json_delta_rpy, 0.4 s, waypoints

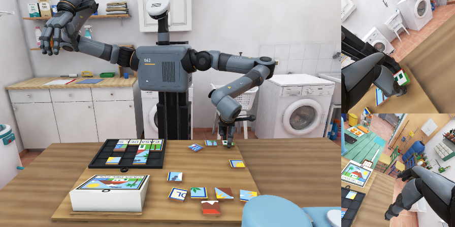R 562 -201 453, 0 0 -100, 100 0 0, 96, tips 17 -13 122, 29 106 123, 6 107 125, -18 107 121. L 305 377 28, -1 0 -100, 98 19 0, 48, tips 17 -13 124, 26 -78 125, 6 -77 125, -13 -40 66. Base. Camera 1251 410 497, -90 -29 -34, -29 96 -3

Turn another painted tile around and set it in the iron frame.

{"right": {"position": {"x": 0.4, "y": 0.5, "z": 0.2}, "index": {"index_x": 0.0, "index_y": -0.1, "index_z": 0.0}, "middle": {"middle_x": 0.0, "middle_y": -0.1, "middle_z": 0.0}, "ring": {"ring_x": 0.0, "ring_y": -0.1, "ring_z": 0.0}}, "left": {"position": {"x": 15.5, "y": -24.5, "z": 30.8}, "rotation": {"roll": -0.1, "pitch": -0.6, "yaw": 9.8}, "grip": 0.33, "thumb": {"thumb_x": 1.0, "thumb_y": -7.9, "thumb_z": -1.0}, "index": {"index_x": 0.0, "index_y": 4.5, "index_z": -0.7}, "middle": {"middle_x": 0.0, "middle_y": 2.7, "middle_z": -0.7}, "ring": {"ring_x": 0.0, "ring_y": 0.0, "ring_z": -3.9}}}
